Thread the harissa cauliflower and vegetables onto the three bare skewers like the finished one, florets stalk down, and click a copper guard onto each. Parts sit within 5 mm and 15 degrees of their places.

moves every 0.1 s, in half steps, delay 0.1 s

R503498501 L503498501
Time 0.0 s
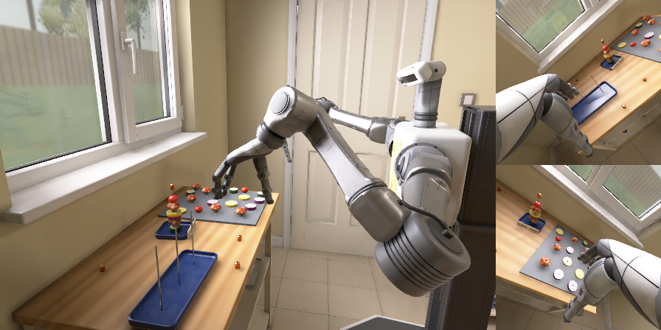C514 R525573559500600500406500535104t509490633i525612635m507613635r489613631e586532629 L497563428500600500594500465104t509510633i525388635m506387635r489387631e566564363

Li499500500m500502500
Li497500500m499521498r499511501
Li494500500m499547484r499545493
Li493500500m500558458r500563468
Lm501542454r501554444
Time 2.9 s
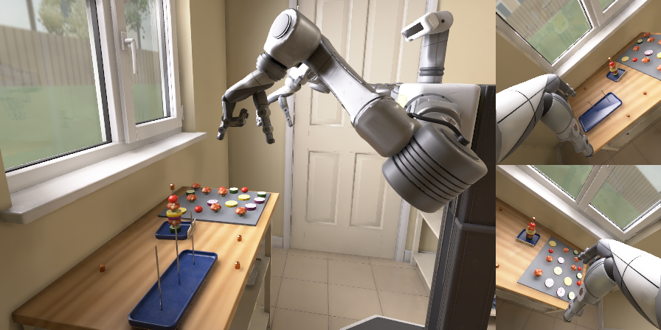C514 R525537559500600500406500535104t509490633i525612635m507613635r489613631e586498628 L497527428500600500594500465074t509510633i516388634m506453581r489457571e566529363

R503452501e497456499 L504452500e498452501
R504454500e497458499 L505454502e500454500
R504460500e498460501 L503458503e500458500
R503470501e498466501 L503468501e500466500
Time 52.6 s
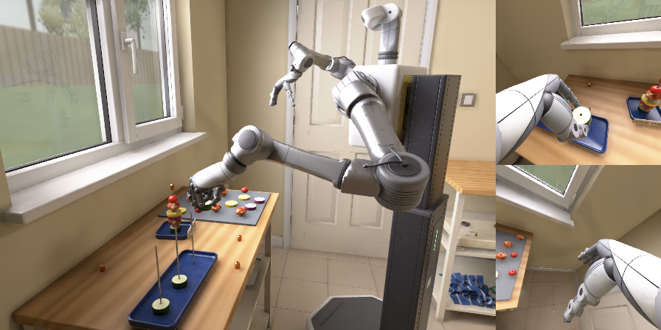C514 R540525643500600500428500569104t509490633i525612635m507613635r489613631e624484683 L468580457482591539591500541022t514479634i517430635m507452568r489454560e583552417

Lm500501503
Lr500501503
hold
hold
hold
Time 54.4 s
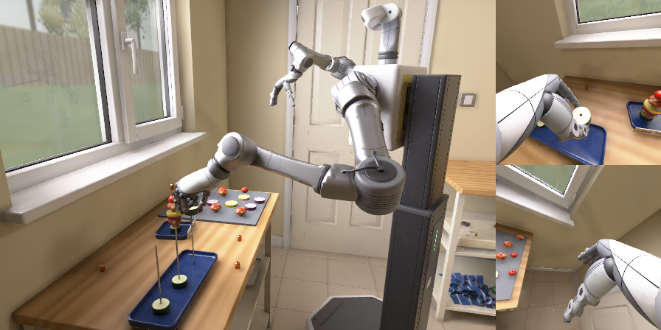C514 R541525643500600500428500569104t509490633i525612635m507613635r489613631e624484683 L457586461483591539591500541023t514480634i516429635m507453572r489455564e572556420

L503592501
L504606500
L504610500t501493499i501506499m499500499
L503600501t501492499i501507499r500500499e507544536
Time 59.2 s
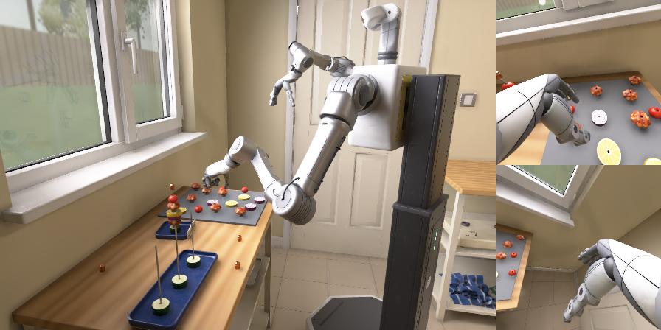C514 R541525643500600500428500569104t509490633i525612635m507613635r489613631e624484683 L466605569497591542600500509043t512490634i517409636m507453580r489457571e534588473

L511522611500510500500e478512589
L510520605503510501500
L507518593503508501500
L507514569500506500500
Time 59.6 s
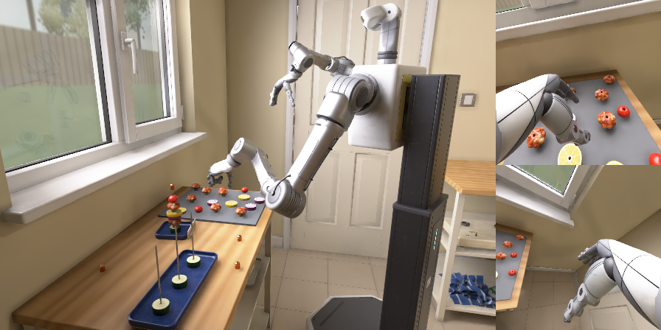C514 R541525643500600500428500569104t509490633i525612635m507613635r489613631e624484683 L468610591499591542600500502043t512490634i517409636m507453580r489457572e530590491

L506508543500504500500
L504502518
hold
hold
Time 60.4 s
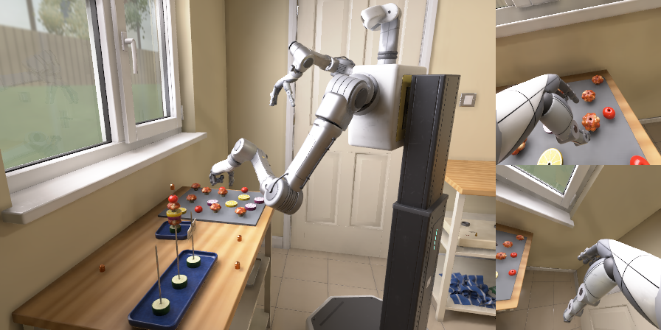C514 R541525643500600500428500569104t509490633i525612635m507613635r489613631e624484683 L469612599501591542600500499043t512490634i517409636m507453580r489457571e529591500

L503542521
L502540519i500504500e505504515
L502534514t501498500i500505500
L502524510t501498500i500505500
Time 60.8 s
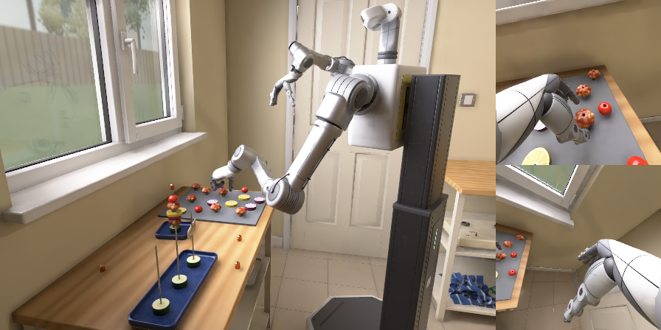C514 R541525643500600500428500569104t509490633i525612635m507613635r489613631e624484683 L469620603501591542600500499038t512487634i517413636m507453580r489457572e531592502

L502512505i500505500
Lt500498500i499506500
Lt501498500i500506500
Lt501497500i500506500
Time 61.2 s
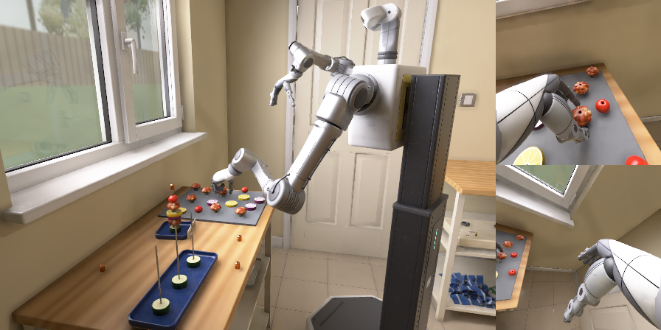C514 R541525643500600500427500569104t509490633i525612635m507613635r489613631e624484683 L469623604501591542600500499032t513485634i516420636m507453580r489457572e531593503

Lt501496500i500507499
Lt501496500i500507499
Lt500498500i500503499
L502496499t500493500i501506499m500500499r500500498
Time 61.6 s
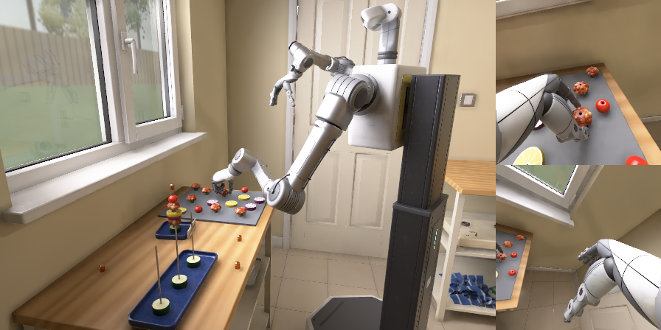C514 R541525643500600500427500569104t509490633i525612635m507613635r489613631e624484683 L469623604501591542600500499028t513483634i516425636m507453580r489457572e531593503

L502486499t500489499i501510498m500500496r500500497
L501470497t500488498i501511497r500500497
L500444485501498502500t501487498i502513497m500500496r500500497
L500426467500496500500t501487498m500500497r500500497e483490481
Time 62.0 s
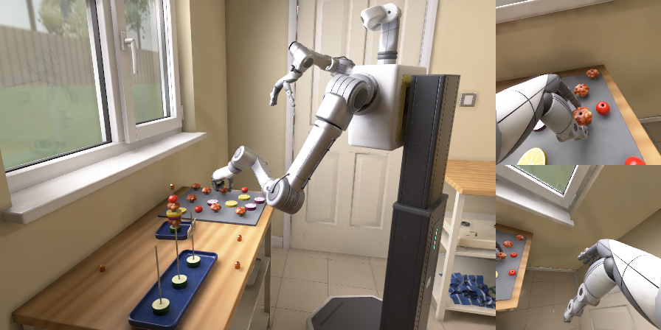C514 R541525643500600500427500569104t509490633i525612635m507613635r489613631e624484683 L469619604500591542600500499026t513482634i516426635m507453576r489457569e531592503

L501428434500492500500t500487498m500500497r500500497e487490462
L498440409500488500500t501487498m500500497r500499497e498494442
L498452393500486500500t501488498m500500497r500499497e508496431
L498458387500486500500t501488498m500500497r500499497e511492427
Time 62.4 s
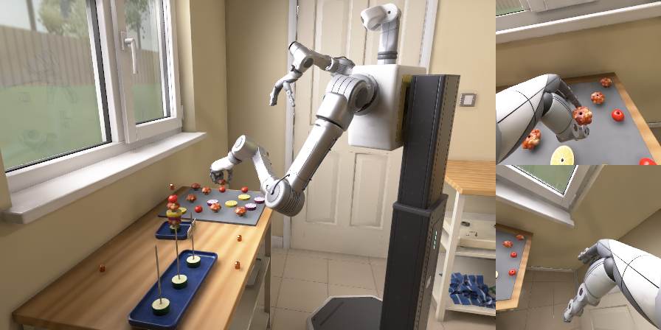C514 R541525643500600500427500569104t509490633i525612635m507613635r489613631e624484683 L468606590497590543600500506025t513481634i517427635m507453572r489456565e529591496

L498462387499486498500t501488498m500500497r500499497e515490425
L498464387499484498500t501488498m500499498e516488427
L498464387498484501500t501488498m500499498r500499498
L499464386498484501500t501488499i501512498m500499499r500499499
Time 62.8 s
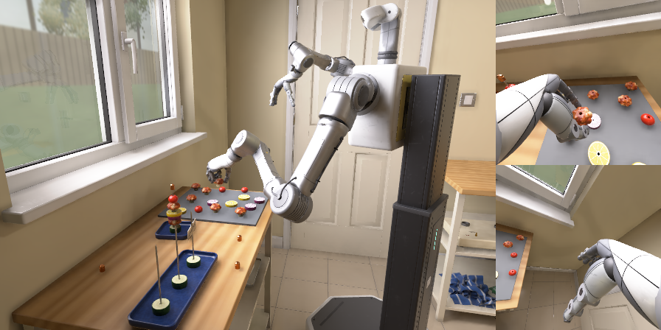C514 R541525643500600500427500569104t509490633i525612635m507613635r489613631e624484683 L467598567493590542599500516025t513481634i517427635m507453569r489455561e533589480

L499462386498486501500t501488499m500499499r500499499
L499464386499484498500t501488498
L497464385500484500500t501488498i501512497e525474428
L497468385500484500500t501488498
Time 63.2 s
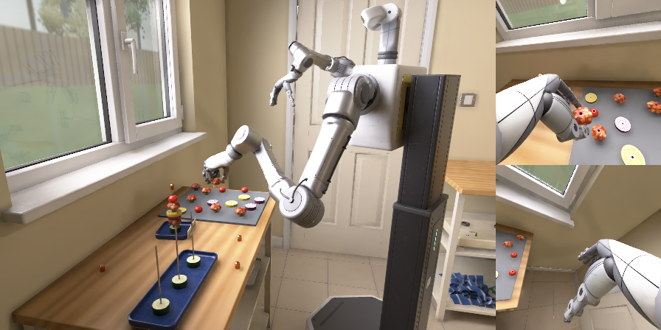C514 R541525643500600500427500569104t509490633i525612635m507613635r489613631e624484683 L466591545489590541596500527026t513481634i517427636m507451568r489454560e538586465

L498468387498484501500t501488499
L499470386497484499500t501488498
L499472386497486499500t501488498
L499474386498486501500t501487498e544470441
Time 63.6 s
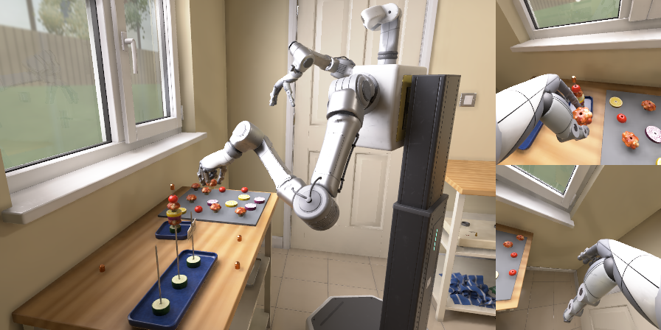C514 R541525643500600500427500569104t509490633i525612635m507613635r489613631e624484683 L464585521485591540593500537026t513482634i517427636m507451568r489454560e545581451

L499476386498484501500t501487498e545470445
L499478384500484500500t500487498e548472450
L499480384500484500500t500488498e548474456
L499482384498484501500t500488498e548476461
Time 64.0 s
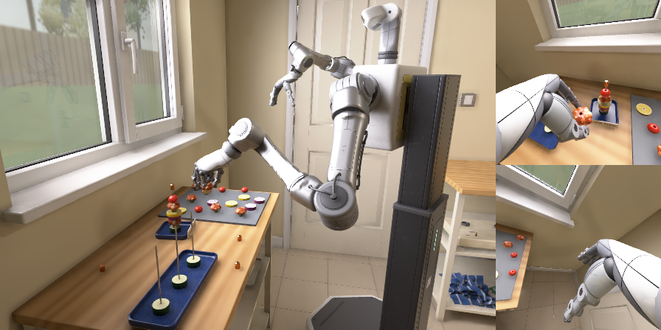C514 R541525643500600500427500569104t509490633i525612635m507613635r489613631e624484683 L463581498481590538589499546026t513481634i517427636m507451568r489454560e555575439

L499484384498484501500t500487498e545476464
L499486386498484501500t500487498e544476467
L499488384498484501500t500487498
L499490384498484501500t500487498
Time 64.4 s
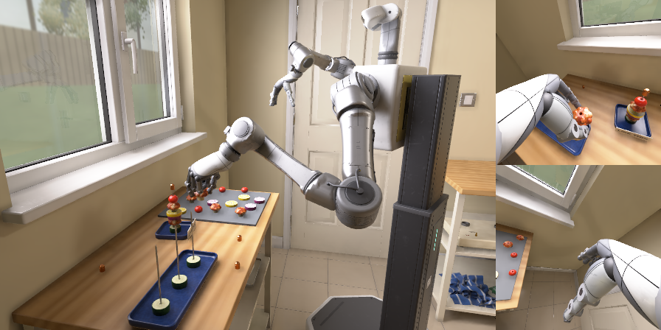C514 R541525643500600500427500569104t509490633i525612635m507613635r489613631e624484683 L462578474477591535583500555026t513481634i517427636m507451568r489454560e565570431

L500494382498484501500t500487498
L500496384500484500500t500487498
L499498386500484500500t500487498
L499498386498484501500t500487498e521480484
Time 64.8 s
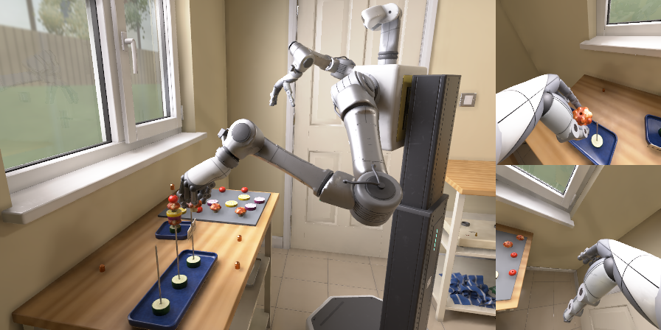C514 R541525643500600500427500569104t509490633i525612635m507613635r489613631e624484683 L461577450474591533577499564026t513481634i517427636m507451568r489454560e573566427

L499498384499484503500t500487498e519480485
L499498384499484503500t500487498e511480486
L500498393498484501500t500487498
L499498404498486501500t500487498
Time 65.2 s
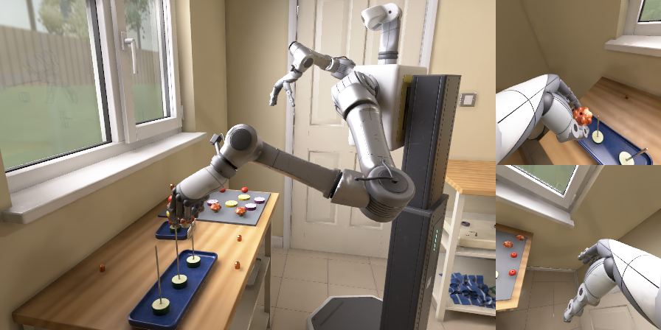C514 R541525643500600500427500569104t509490633i525612635m507613635r489613631e624484683 L460577426470590530570499572026t513481634i517427636m507451568r489454560e577561423

L499498430498490501500t500487498
L502498455498494501500t500487498
L502498479t500487498
Lt500487498
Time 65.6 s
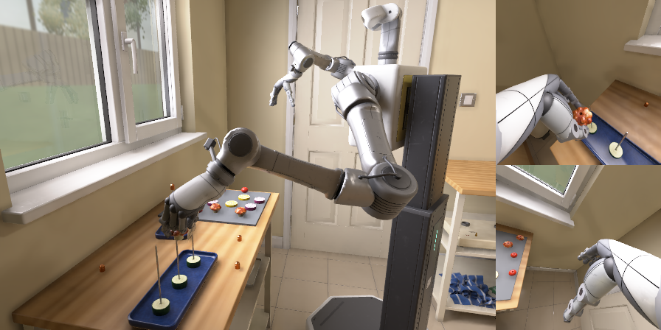C514 R540525643500600500427500569104t509490633i525612635m507613635r489613631e624484683 L459577413468591528565500576026t513481634i517427636m507451568r489454560e578559422

Lt500487498
Lt500487498
Lt500487498
Lt500487498
Lt500487498
Lt500487498
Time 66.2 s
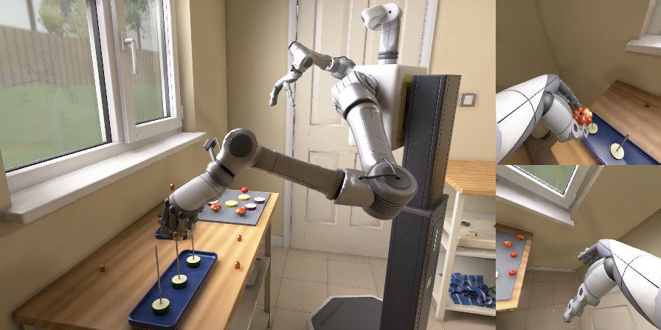C514 R541525643500600500427500569104t509490633i525612635m507613635r489613631e624484683 L459577413468591528565500576026t513481634i517427636m507451568r489454560e577559422

Lt500487498
Lt500487498
L497496499t500487498
L487498499t500487498
L472498497t500487498
L458498495t500487498
L454498494t500487498
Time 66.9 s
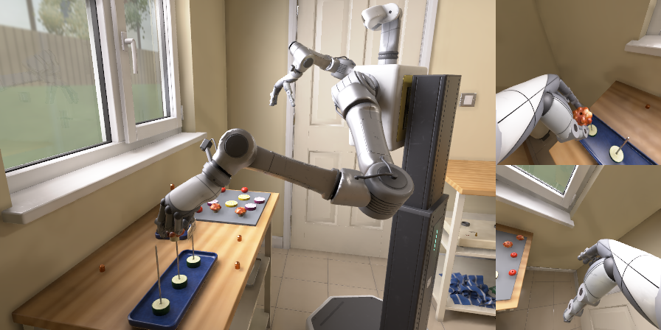C514 R541525643500600500427500569104t509490633i525612635m507613635r489613631e624484683 L456578413468591528565500576026t513481634i517427636m507451568r489454560e574559422

L458500495t500487498
L471502498t500487498
L487504499t500487498
L500510500t500487498
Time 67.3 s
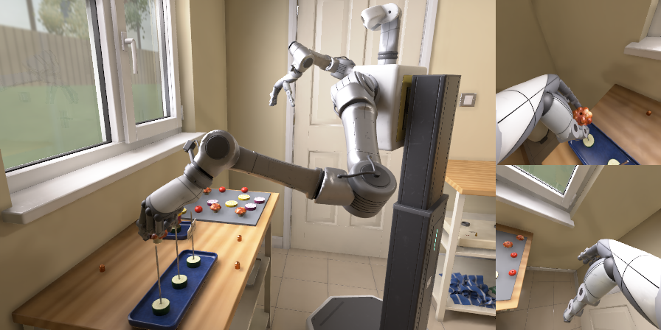C514 R540525643500600500427500569104t509490633i525612635m507613635r489613631e624484683 L447578412468591528565500576026t513481634i517427636m507451568r489454560e566558422

L503514501t500487498
L503528501t500487498
L503544501t500487498
L504566498t500487498
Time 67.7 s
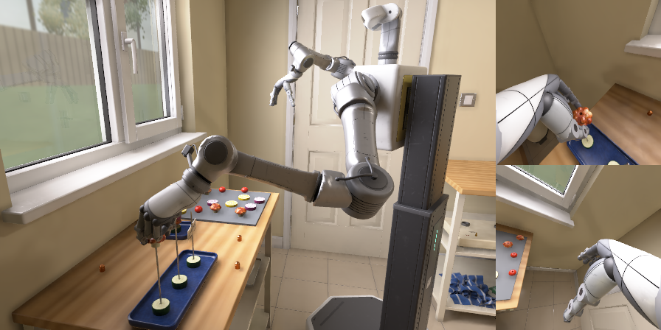C514 R541525643500600500428500569104t509490633i525612635m507613635r489613631e624484683 L446582412468591528565500576026t513481634i517427636m507451568r489454560e566560423

L504586498t500487498e506534524
L503602501t500487498
L503610501t500487498
L503598501t500487498
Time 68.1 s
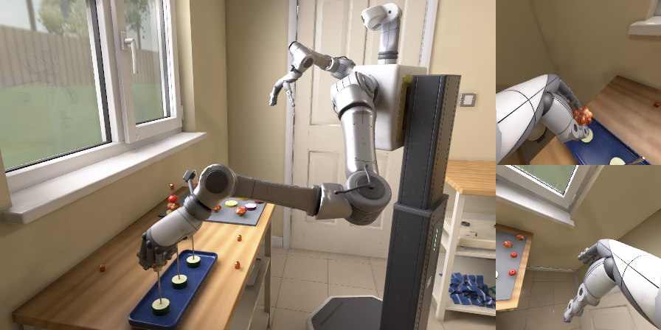C514 R541525643500600500427500569104t509490633i525612635m507613635r489613631e624484683 L446599412468591528565500576026t513481634i517427636m507451568r489454560e567566428

L504572500t500487498
L504546500t500487498
L504528500t500487498
L503518501t500487498
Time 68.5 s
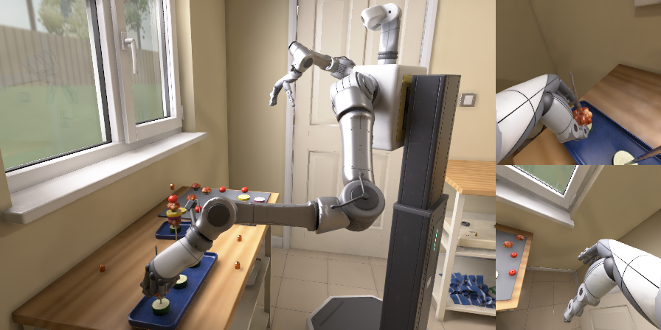C514 R540525643500600500427500569104t509490633i525612635m507613635r489613631e624484683 L446615412468591528565500576026t513481634i517427636m507451568r489454560e567573434

L502512499t499487498
L502506499t499487498
Lt499487498
Lt499487498
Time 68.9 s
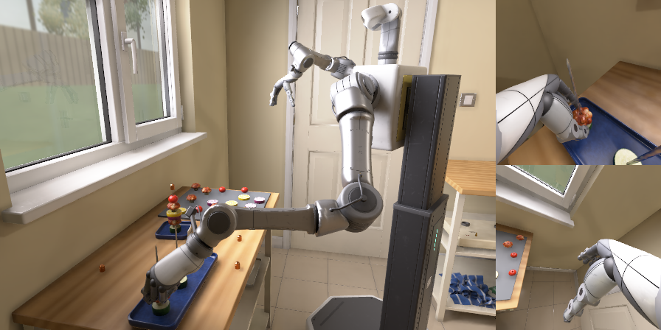C514 R541525643500600500428500569104t509490633i525612635m507613635r489613631e624484683 L446619412468591528565500576026t513481634i517427636m507451568r489454560e567574435

Lt499487498
Lt499487498
Lt500494500i501506499
L503500501t500499500i500501500
Lt500501500i500499500
L502496499
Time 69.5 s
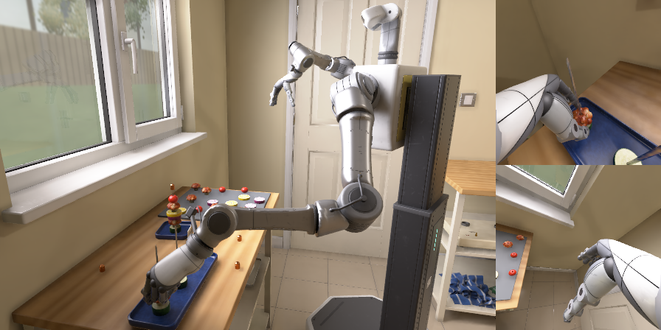C514 R541525643500600500427500569104t509490633i525612635m507613635r489613631e624484683 L446619412468591528565500576028t513483634i517426636m507451568r489454560e567575435

L502486499t500501500i500499500
L502474499
L503452501t499504500i500495500m500500501r500500501
L503426501t499507499i500489499m500501506r500502505
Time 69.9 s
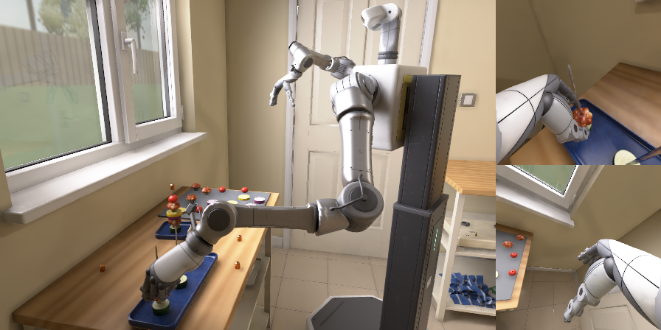C514 R540525643500600500427500569104t509490633i525612635m507613635r489613631e624484683 L446616412468591528565500576030t513484634i516424636m507451568r489454560e567574435

L503402501t499509500i500486500m500502508r500501506e500460465
L502388499t499507500i500488500m500502508r500501506e497452460
L503386507t500503500i500494500m500500506r500501506e494452463
L504388518500502500500t500499500m500500504e492454468
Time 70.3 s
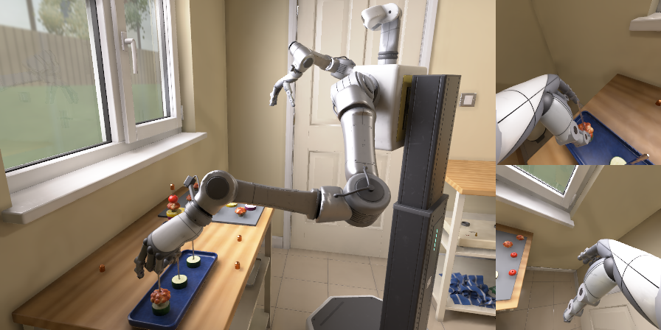C514 R541525643500600500427500569104t509490633i525612635m507613635r489613631e624484683 L446596412468591527565500576046t511493634i516409636m507454576r489455567e567567428

L507408545500508500500m500499503r500501503
L512440580502512499500t501498500
L516468605502514499500t501498500r500500501
L517486615500516500500
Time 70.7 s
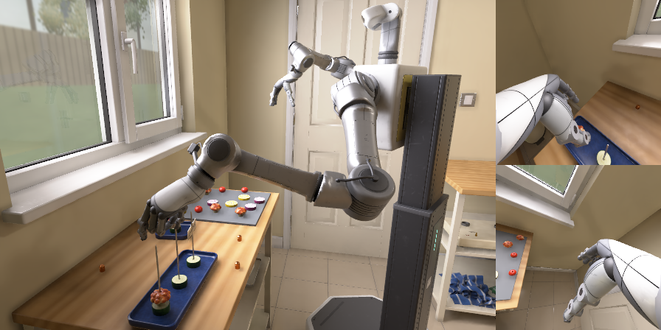C514 R541525643500600500428500569104t509490633i525612635m507613635r489613631e624484683 L448580424469591529569500572045t512491634i516409636m507453580r489457571e567561424

L517494615500518500500
L517496615502518499500
L515500616502520499500e487512510
L515506616502520499500e485514511
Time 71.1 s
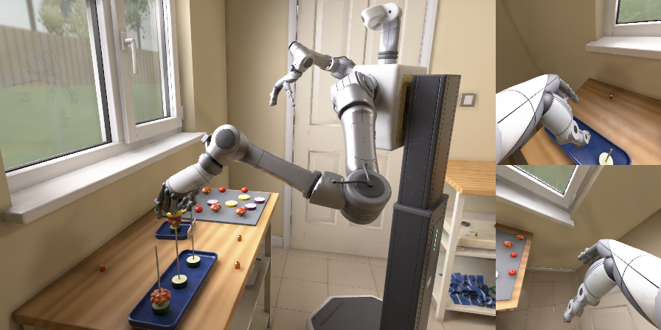C514 R541525643500600500428500569104t509490633i525612635m507613635r489613631e624484683 L451579447473591532577501564044t512490634i516409636m507453580r489456571e567564427

L517512615502520499500e481518517
L517514615502520499500e479524522
L515518616502520499500e477526526
L514524614500518500500e475528531
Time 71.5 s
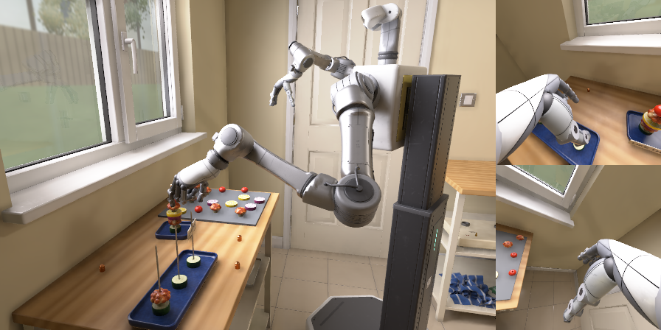C514 R541525643500600500428500569104t509490633i525612635m507613635r489613631e624484683 L454582471478591535585500553044t512490634i516409636m507453580r489456571e564568430

L515526612500516500500e474530534
L517528611502516499500e473532538
L517532611502516499500e472534541
L514534610503514501500e472534545
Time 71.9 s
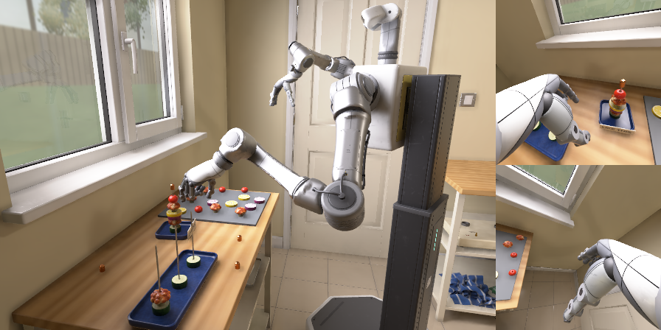C514 R540525643500600500427500569104t509490633i525612635m507613635r489613631e624484683 L457588494482591538590500543044t512490634i516409636m507453580r489456571e559574437

L514536610503514501500e472536550
L516538609500514500500
L515540607500514500500
L515542607502514499500
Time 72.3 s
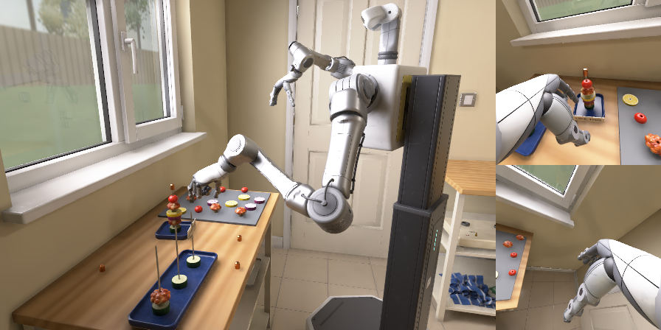C514 R541525643500600500428500569104t509490633i525612635m507613635r489613631e624484683 L460596516485591539594500534044t512490634i516409636m507453580r489456571e554581447

L515542607502516499500
L514542605500516500500
L515540601501516502500e480524557
L514538595501514502500e482520552
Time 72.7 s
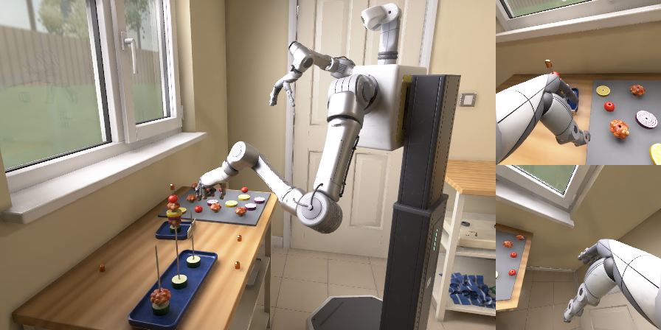C514 R541525643500600500428500569104t509490633i525612635m507613635r489613631e624484683 L463605538490591540597500524044t512490634i516409636m507453580r489456571e550588459

L512530576502512499500e486516546
L508520551502508499500e491512535
L506510528e494506520
Le495502509
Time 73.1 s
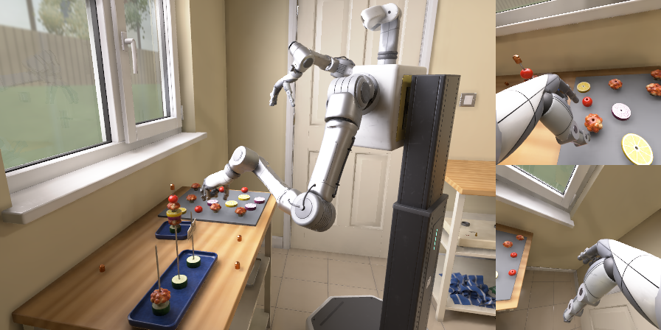C514 R541525643500600500427500569104t509490633i525612635m507613635r489613631e624484683 L465611552493591541599500517044t512490634i516409636m507453580r489456571e547592468

L503498501
L502496499500502500500
hold
L502498499
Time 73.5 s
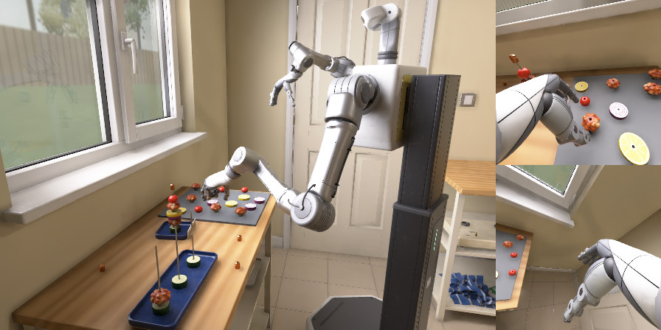C514 R541525643500600500427500569104t509490633i525612635m507613635r489613631e624484683 L465611553493591542599500516044t512490634i516409636m507453580r489456571e547592469

hold
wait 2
L501514508t500498500i500503500
L500530515t501496500i500505500
L500542520
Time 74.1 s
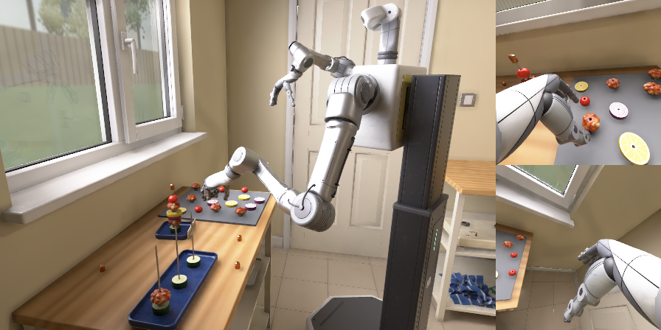C514 R541525643500600500427500569104t509490633i525612635m507613635r489613631e624484683 L465612553493591542599500516043t512490634i516409636m507453580r489456571e547592469

L500542520t501497500i500505500
L501534517t501497500i500505500
L500524511i500505500
L501512506i500505500
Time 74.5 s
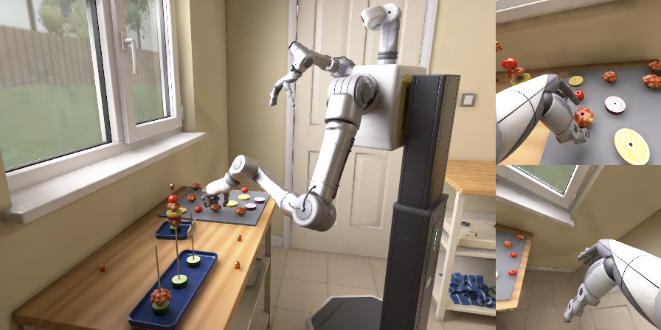C514 R541525643500600500428500569104t509490633i525612635m507613635r489613631e624484683 L465621557494591542599500516036t513486634i516416636m507453580r489456571e549595473

Lt501498501i500505500
Lt501497501i500505500
Lt501497500i500506500
Lt501496500i500506500
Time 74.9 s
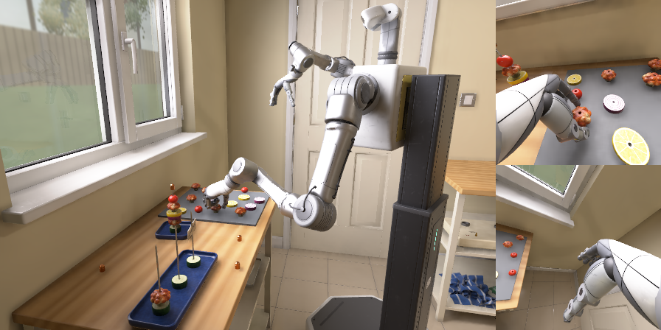C514 R541525643500600500427500569104t509490633i525612635m507613635r489613631e624484683 L465623558493591542599500516030t513483634i517422636m507453580r489456571e550595474

Lt500499500i500502500
Lt500494499i500505498m500500499r500500499
L502496499t501489499i501509498m500500496r500500497
L502486499t501487498i501511497
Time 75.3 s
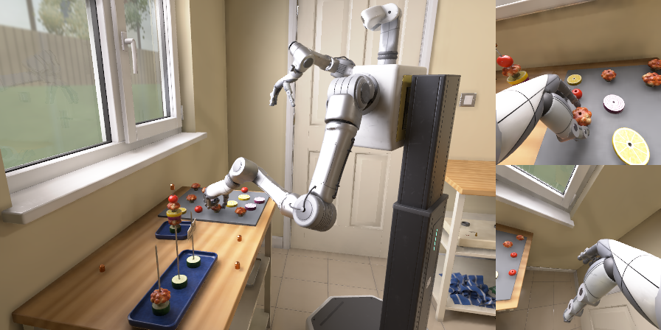C514 R541525643500600500427500569104t509490633i525612635m507613635r489613631e624484683 L465623558493591542599500516028t513482634i516424636m507453580r489456571e550595474

L503472497t500488498m500500497r500500497
L503448488500498500500t500487498i501512497m500500497r500500497
L504430474500496500500t500488498m500500497r500500497e479486483
L502426446500492500500t500488498m500500497r500499497e486482465
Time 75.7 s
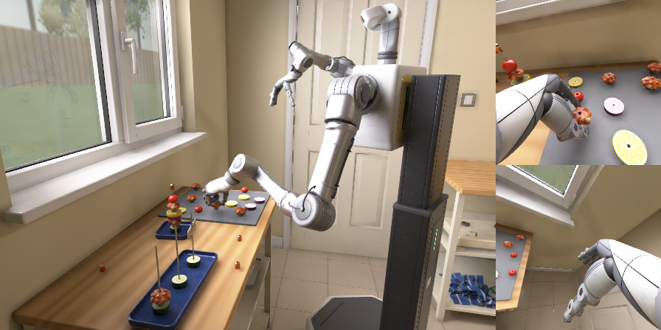C514 R541525643500600500427500569104t509490633i525612635m507613635r489613631e624484683 L465618557493591542599500517025t514480634i516425635m507452576r489456567e548594474

L503436420500490500500t501488498m500500497r500499497e501478449
L504446402500488500500t500488498i502512498m500500497r500499497e514478439
L504452397500488500500t500488498m500500497r500499497e520474436
L503456395500488500500t500488498m500500497
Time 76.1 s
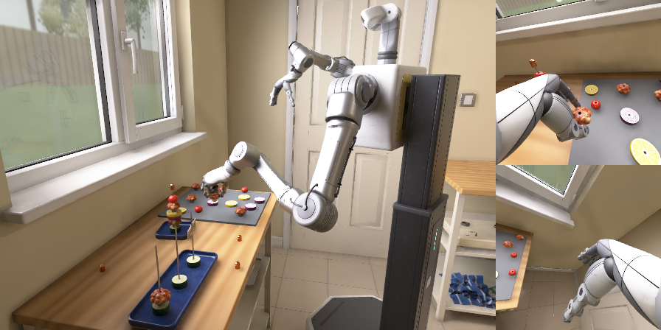C514 R541525643500600500427500569104t509490633i525612635m507613635r489613631e624484683 L465604543490591541597500523025t514480634i516425635m507452571r489455563e549590464

L503458395500488500500t500488498m500499497r500499498
L503460395498488501500t500488498r500499499
L504460397498486501500t500488498
L504458397498486501500t500488498
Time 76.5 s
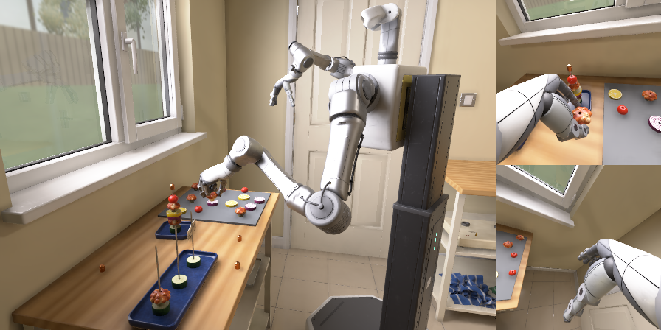C514 R541525643500600500427500569104t509490633i525612635m507613635r489613631e624484683 L465596521487590541595500531025t514480634i517425636m507452568r489454561e555584450

L504458397500488500500t500489498e527462444
L503458395500490500500t500489498e529458443
L503458395498490501500t500488498e532458449
L505462395498490501500t500488498e534460454
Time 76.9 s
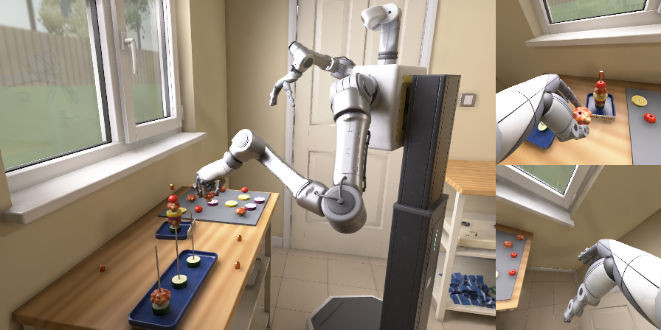C514 R541525643500600500427500569104t509490633i525612635m507613635r489613631e624484683 L465588500484590540592500539025t514480634i517426635m507451568r489454560e562577439

L505464395500490500500t500488498e536460458
L503466395500488500500t500488498e536462462
L503466394498488501500t500488498
L504472391498488501500t500488498
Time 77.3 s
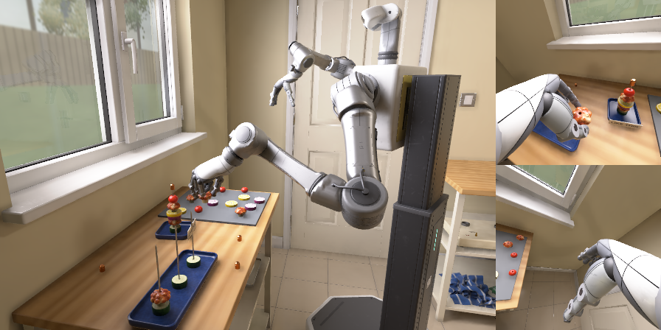C514 R541525643500600500427500569104t509490633i525612635m507613635r489613631e624484683 L465581478481590538589499546025t514480634i517426635m507451568r489454560e570569429

L506476390498486501500t500488498
L506482390500484500500t500488498
L506488392500484500500t500488498
L504496397498484501500t499488498
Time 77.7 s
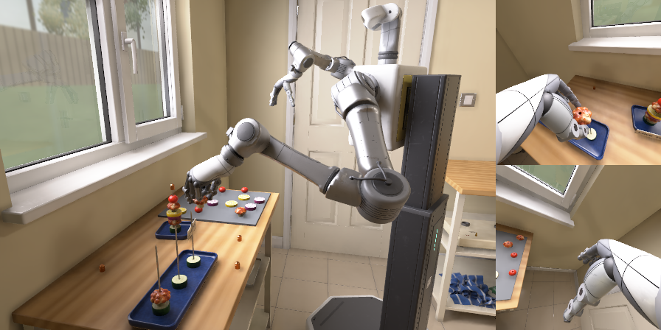C514 R541525643500600500427500569104t509490633i525612635m507613635r489613631e624484683 L465576456478590536584499554025t514480634i517426635m507451568r489454560e577562424

L504502411498484501500t499488498
L504508437498486501500t499488498
L504508461t499488498
L503504483498496501500t499488498
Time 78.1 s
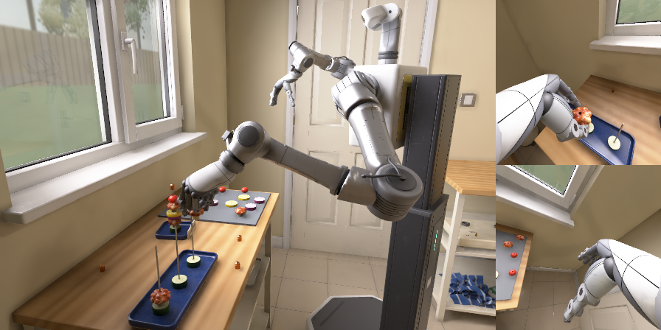C514 R541525643500600500427500569104t509490633i525612635m507613635r489613631e624484683 L465576438474591534578500562025t514480634i517426635m507451568r489454560e582560423

Lt499488498
L503498501t499488498
Lt499488498
Lt499488498
